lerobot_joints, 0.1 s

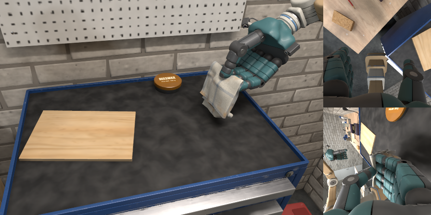R joints -10 78 56 141 -86 74, 370 -626 1103, 44 70 -57, -30 -48 -82, 0, tips 0 -15 180, 43 7 184, 14 7 184, -14 7 184, -43 7 184. L joints 74 -7 40 10 -108 117, 654 -25 1133, 0 0 -100, 0 -100 0, 156, tips 0 97 180, 43 -93 183, 14 -93 183, -14 -93 183, -43 -93 183. Torso joints 674. Camera 230 3 1456, 38 -70 -61, -86 -50 4
{"right_j1.pos": -10.4, "right_j2.pos": 78.3, "right_j3.pos": 56.2, "right_j4.pos": 141.4, "right_j5.pos": -85.9, "right_j6.pos": 74.4, "right_grip.pos": 0, "right_thumb_x.pos": 0.0, "right_thumb_y.pos": -15.2, "right_thumb_z.pos": 180.4, "right_index_x.pos": 42.7, "right_index_y.pos": 6.7, "right_index_z.pos": 183.5, "right_middle_x.pos": 14.2, "right_middle_y.pos": 6.7, "right_middle_z.pos": 183.6, "right_ring_x.pos": -14.2, "right_ring_y.pos": 6.7, "right_ring_z.pos": 183.6, "right_little_x.pos": -42.7, "right_little_y.pos": 6.7, "right_little_z.pos": 183.5, "left_j1.pos": 73.6, "left_j2.pos": -6.8, "left_j3.pos": 40.4, "left_j4.pos": 9.8, "left_j5.pos": -108.1, "left_j6.pos": 116.6, "left_grip.pos": 100, "left_thumb_x.pos": 0.0, "left_thumb_y.pos": 96.6, "left_thumb_z.pos": 180.2, "left_index_x.pos": 42.7, "left_index_y.pos": -93.4, "left_index_z.pos": 183.4, "left_middle_x.pos": 14.2, "left_middle_y.pos": -93.4, "left_middle_z.pos": 183.4, "left_ring_x.pos": -14.2, "left_ring_y.pos": -93.4, "left_ring_z.pos": 183.4, "left_little_x.pos": -42.7, "left_little_y.pos": -93.4, "left_little_z.pos": 183.4, "t1.pos": 674.4}

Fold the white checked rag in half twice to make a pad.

{"right_j1.pos": -11.5, "right_j2.pos": 79.9, "right_j3.pos": 56.9, "right_j4.pos": 143.3, "right_j5.pos": -85.9, "right_j6.pos": 74.6, "right_grip.pos": 0, "right_thumb_x.pos": 0.0, "right_thumb_y.pos": -3.5, "right_thumb_z.pos": 175.8, "right_index_x.pos": 42.7, "right_index_y.pos": 2.2, "right_index_z.pos": 181.8, "right_middle_x.pos": 14.2, "right_middle_y.pos": 2.2, "right_middle_z.pos": 181.8, "right_ring_x.pos": -14.2, "right_ring_y.pos": 2.2, "right_ring_z.pos": 181.8, "right_little_x.pos": -42.7, "right_little_y.pos": 2.2, "right_little_z.pos": 181.8, "left_j1.pos": 73.7, "left_j2.pos": -6.9, "left_j3.pos": 40.1, "left_j4.pos": 9.8, "left_j5.pos": -107.9, "left_j6.pos": 116.6, "left_grip.pos": 100, "left_thumb_x.pos": 0.0, "left_thumb_y.pos": 96.6, "left_thumb_z.pos": 180.2, "left_index_x.pos": 42.7, "left_index_y.pos": -93.4, "left_index_z.pos": 183.4, "left_middle_x.pos": 14.2, "left_middle_y.pos": -93.4, "left_middle_z.pos": 183.4, "left_ring_x.pos": -14.2, "left_ring_y.pos": -93.4, "left_ring_z.pos": 183.4, "left_little_x.pos": -42.7, "left_little_y.pos": -93.4, "left_little_z.pos": 183.4, "t1.pos": 674.3}
